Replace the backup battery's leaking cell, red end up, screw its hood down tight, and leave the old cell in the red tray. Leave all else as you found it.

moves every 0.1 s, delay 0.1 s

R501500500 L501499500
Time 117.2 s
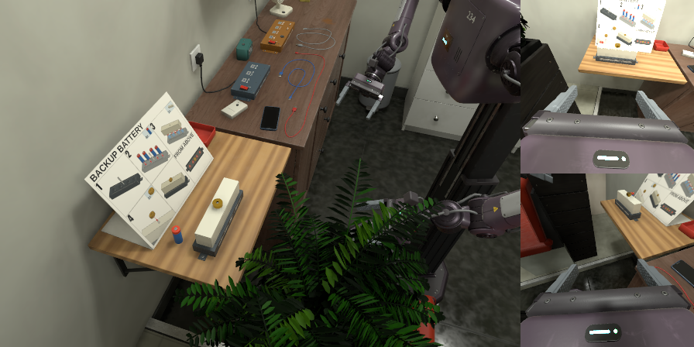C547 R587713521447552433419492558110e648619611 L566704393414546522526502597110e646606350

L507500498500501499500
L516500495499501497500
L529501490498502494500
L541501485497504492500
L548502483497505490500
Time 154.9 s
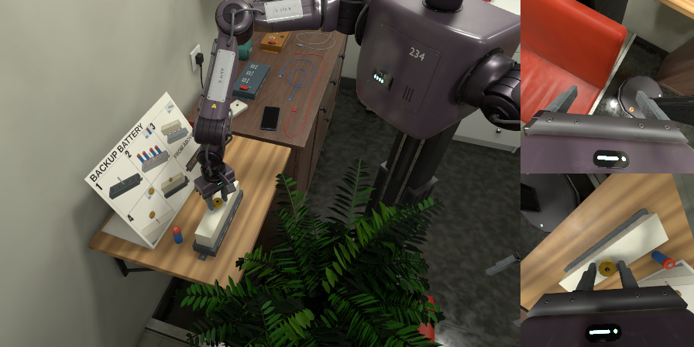C547 R472731431500600500420500440041e489614487 L642707345444583496489498599110e654581336

R500499502500550500500
R500500502500554500500
R501500502500555500500
R501500501500554500500
R500500501500555500500
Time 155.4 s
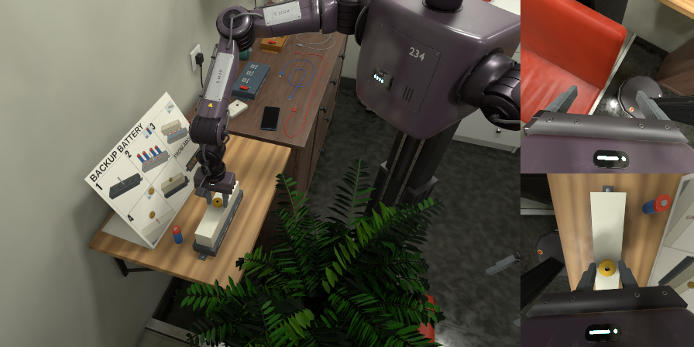C547 R472731431500600500405500532041e489620491 L642707345444583496489498599110e654581336

R500500501500555500500e502510502
R501499502500555500500
R501499501500555501500
R501500502500555500500
R500500501500555500500
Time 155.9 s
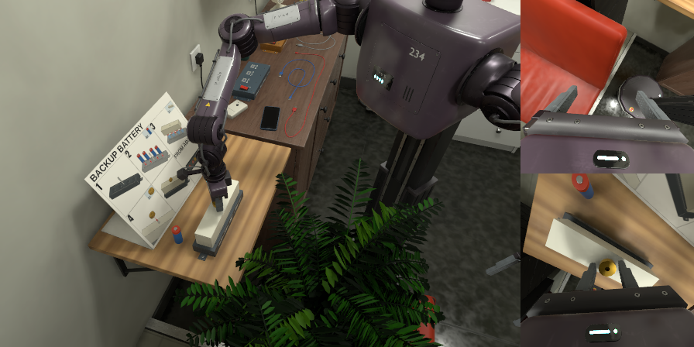C547 R472731431500600500480500598041e490627494 L642707345444583496489498599110e654581336

R500500501500555500500
R501500501500555500500
R500500502500555500500e503508501
R500499502500554500500
R501499501500554500500
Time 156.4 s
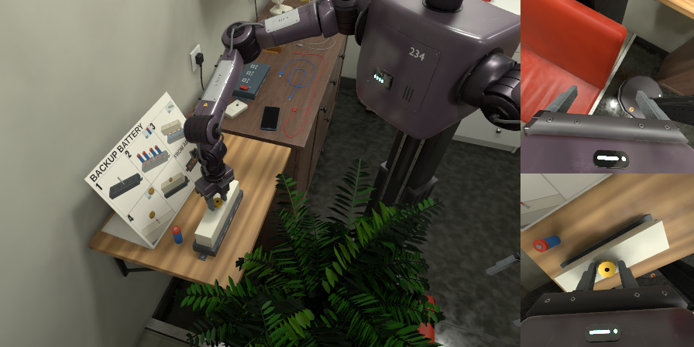C547 R472731431500600500575500566041e492633496 L642707345444583496489498599110e654581336

R501500501500555500500
R501500501500555500500
R501500501500555500500
R500500501500555500500
R500500502500555500500e503507500
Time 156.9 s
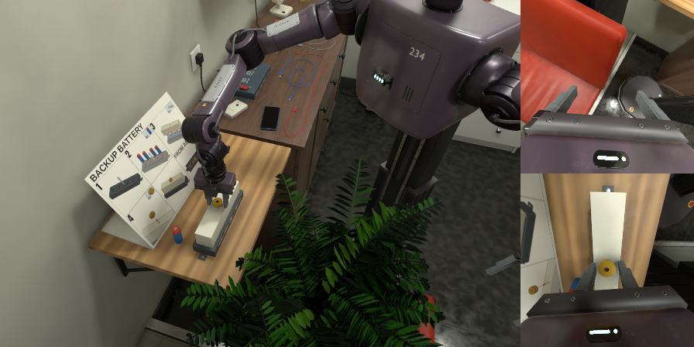C547 R472731431500600500595500469041e495639497 L642707345444583496489498599110e654581336

R500500502500555500500
R500499501500555500500
R501499501500553500500e501501499
R501500502499545500500
R500500502499534500500
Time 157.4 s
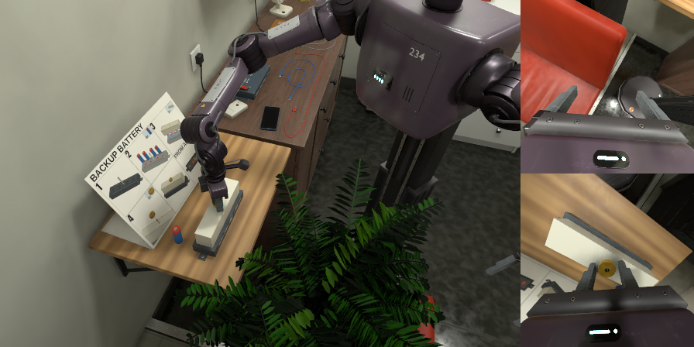C547 R472731431500600500523500403041e496642498 L642707345444583496489498599110e654581336

R501500502500519500500
hold
hold
R500499501500500500460
hold
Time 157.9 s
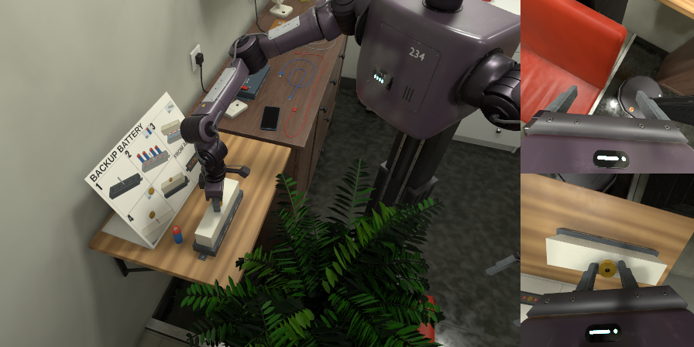C547 R472731431500600500499500400041e497643498 L642707345444583496489498599110e654581336

hold
hold
hold
hold
R501500501500497500500
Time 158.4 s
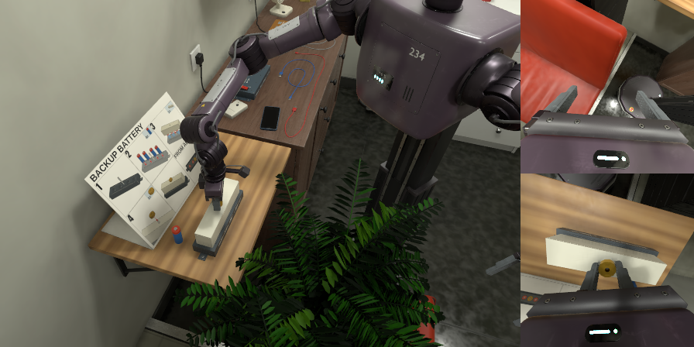C547 R472731431500600500499500400031e497643498 L642707345444583496489498599110e654581336

R501499501500482500500
R501499501499465500500
R501499501500454500500e495490498
R501499501500448500500
R501499501500445500500
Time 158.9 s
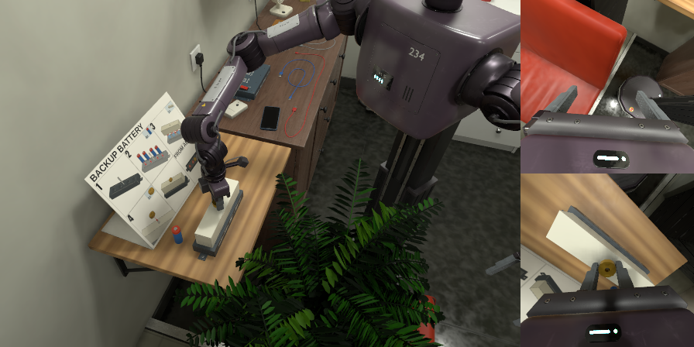C547 R472731431500600500552500415031e496640498 L642707345444583496489498599110e654581336

R501499501500445500500
R501499501500445500500
R501499501500445500500e495487496
R501499501500445500500
R501498501500445500500
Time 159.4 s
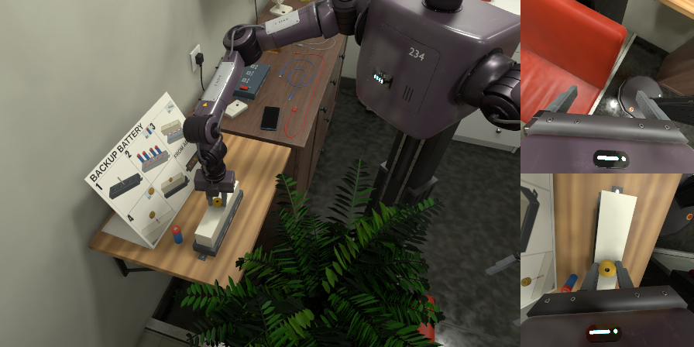C547 R472731431500600500600500502031e493635497 L642707345444583496489498599110e654581336

R501498501500445500500
R501498501500445500500
R501498501500445500500
R501498501500445500500
R501498501500444500500e496486492
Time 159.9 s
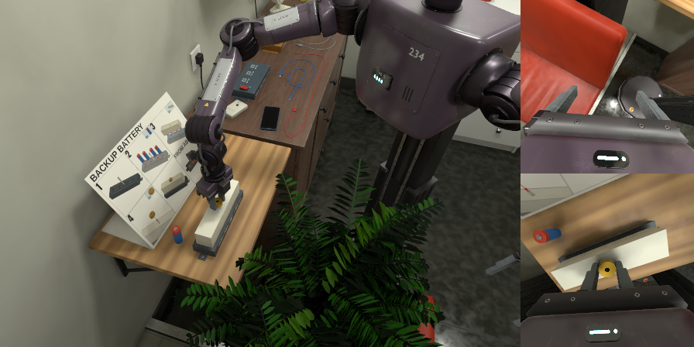C547 R472731431500600500548500588031e491630495 L642707345444583496489498599110e654581336

R501498501500445500500
R501498501500445500500
R501498501500445500500
R501498501500445500500
R501498501500446500500
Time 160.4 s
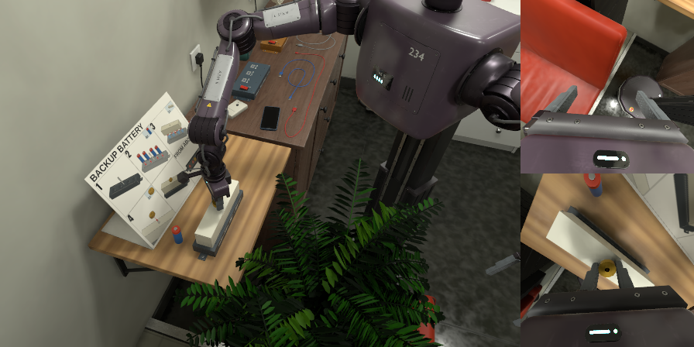C547 R472731431500600500448500585031e490623493 L642707345444583496489498599110e654581336

R500498502500451500500
R500498502499458500500
R500499501499475500500e499492495
hold
R500499502
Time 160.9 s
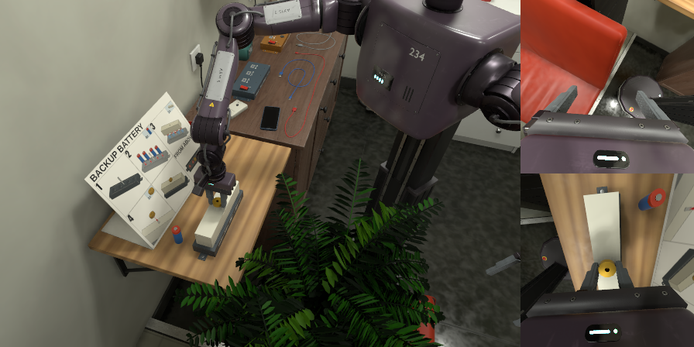C547 R472731431500600500405500531031e489618490 L642707345444583496489498599110e654581336

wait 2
R500498502
R500496502
R501494501
R501492501
R500487501
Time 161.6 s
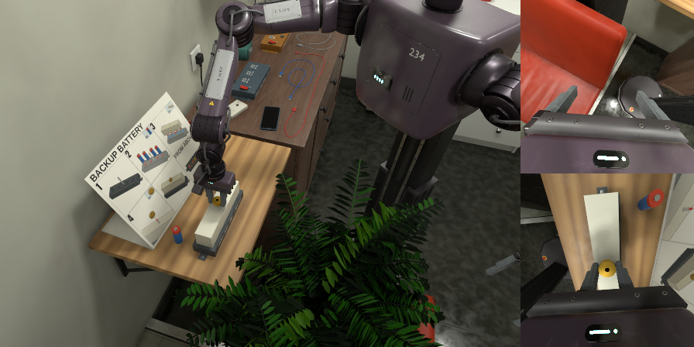C547 R472729431500600500405500531031e489617491 L642707345444583496489498599110e654581336

R501482503
R504481510
R507483519
R510491532
R514499542
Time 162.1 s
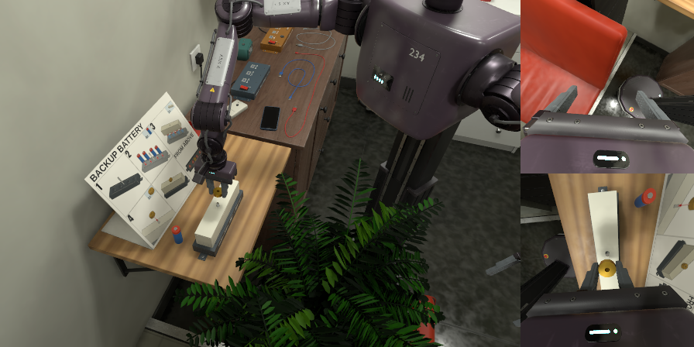C547 R474721435500600500405500531031e488612497 L642707345444583496489498599110e654581336

R516508547
R516514546
R516520544
R516524542
R515529539
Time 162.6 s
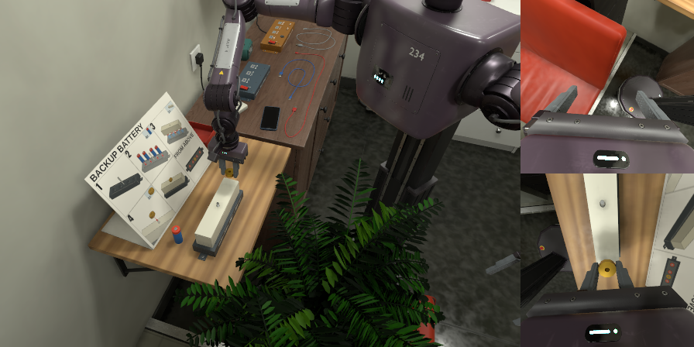C547 R482726459500600500405500531031e492613518 L642707346444583496489498599110e654581336

R513532536e510513519
R510534528e507516510
R507534520e503515501
R504528511
R501521504
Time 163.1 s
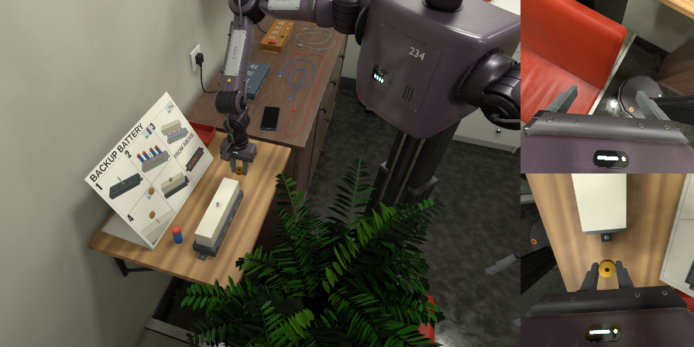C547 R488744475500600500405500531031e497620526 L642707346444583496489498599110e654581336

R501514501
R501508501
R501503501
hold
R501500501
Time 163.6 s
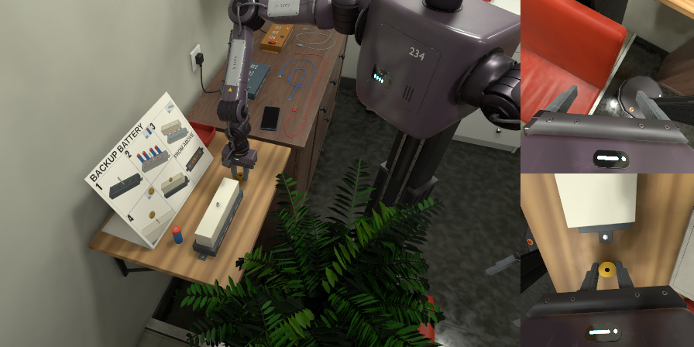C547 R488751476500600500405500531031e496624524 L642707345444583496489498599110e654581336

hold
hold
hold
R500499500
hold
hold
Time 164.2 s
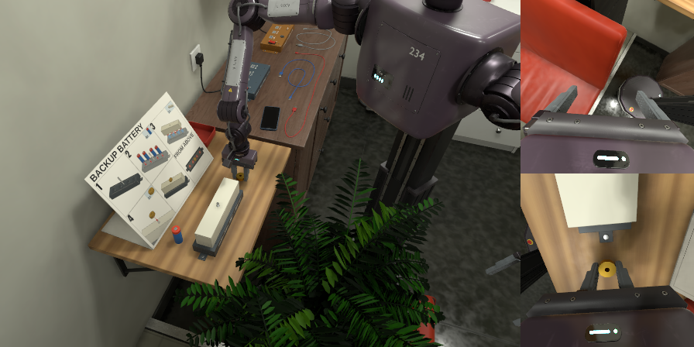C547 R488751476500600500405500531031e496624523 L642707345444583496489498599110e654581336

hold
R500504501
R500509501500500500515
R501507501
hold
hold
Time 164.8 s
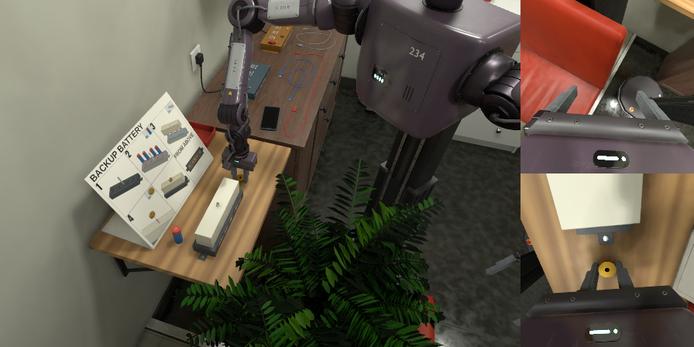C547 R488754476500600500405500531031e496625522 L642707345444583496489498599110e654581336

hold
hold
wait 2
R500489501500500500526
R500478500
R497466493498500501500
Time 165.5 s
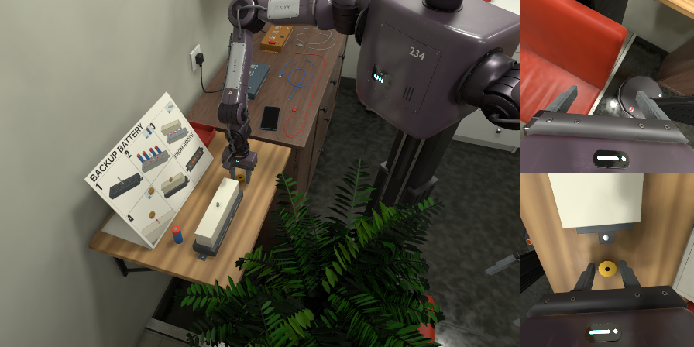C547 R488752476500600500405500531046e496624523 L642707345444583496489498599110e654581336

R495458485496500502500
R491458474494500502500
R488463464492500502500
R485468457490500503500e495490492
R484473454490500504500
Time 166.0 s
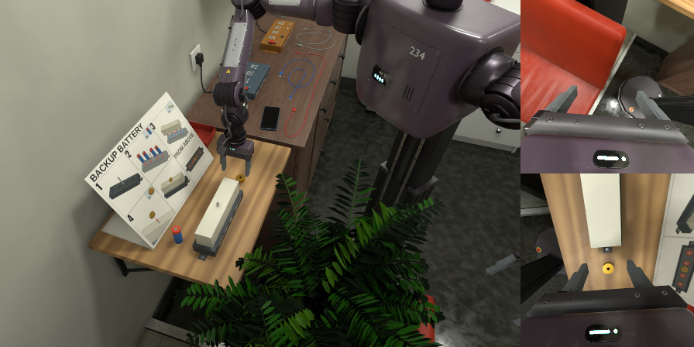C547 R484732465497600491405500531072e497616529 L642707346444583496489498599110e654581336

R483478452489500504500
R483483451488500503500
R484488453489500503500
R486494458490500504500
R490503472493500503500
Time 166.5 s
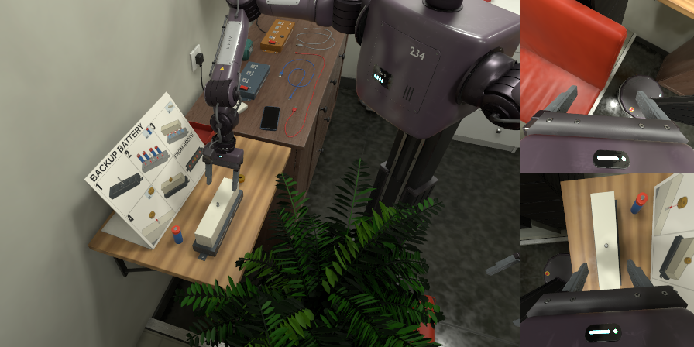C547 R475721438491595471405500531072e494615521 L642707345444583496489498599110e654581336

R495510487496500502500
R499511497
R500508501
R500504502
hold
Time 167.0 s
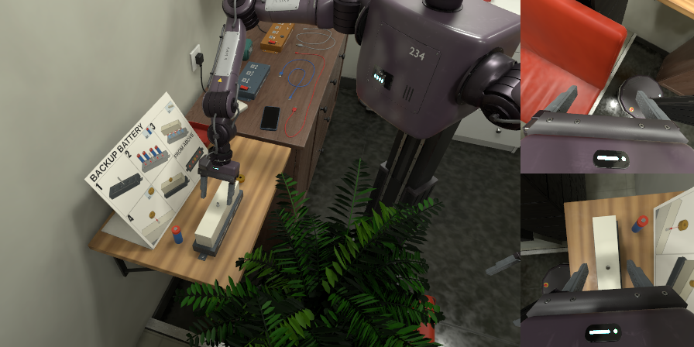C547 R472725430488593465405500531072e492619516 L642707345444583496489498599110e654581336

hold
hold
R501511501500501500500
R501522501
R501526502
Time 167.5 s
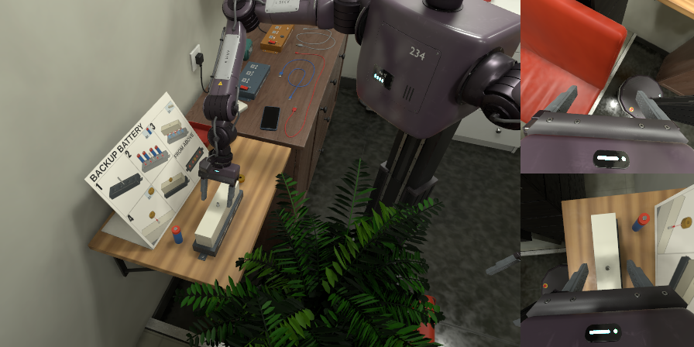C547 R472729430488593465405500532072e492620515 L642707345444583496489498599110e654581336

R500524502499500500500
R500519501
R500513501
R501506501500500500500
hold
